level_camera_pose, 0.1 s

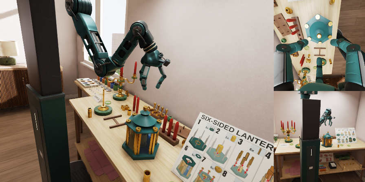R 72 185 640, -2 100 0, -100 -2 -6, 69, tips 0 -43 152, 37 21 153, -37 21 152. Base. Camera 544, 3 33 95, 100 -9 0
R518546410498600500400498494069t500500500i500500500m500500500 B500500500

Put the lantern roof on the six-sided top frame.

R518540410498600500400498494070
